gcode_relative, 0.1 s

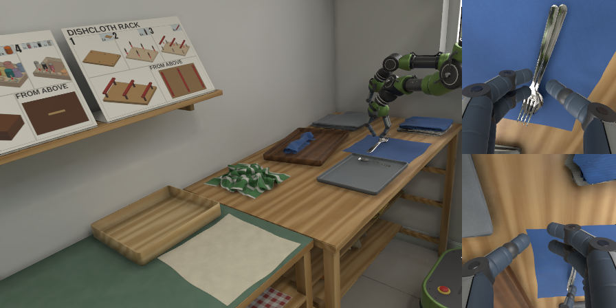R 594 -178 129, -2 -1 -100, -100 0 2, 20, tips 0 -19 146, 12 18 146, -12 18 146. L 510 3 65, 1 -4 -100, 99 15 0, 15, tips 0 17 145, 12 -16 146, -12 -16 147. Base. Camera -188 1542 635, 70 -63 -35, -70 -71 -12

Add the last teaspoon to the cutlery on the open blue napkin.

T1 G91 G1 X0.0 Y0.0 Z0.0 A0.0 B0.0 C0.0 S20.4
T2 G91 G1 X-3.4 Y9.5 Z2.2 A0.0 B0.0 C3.6 S15.5
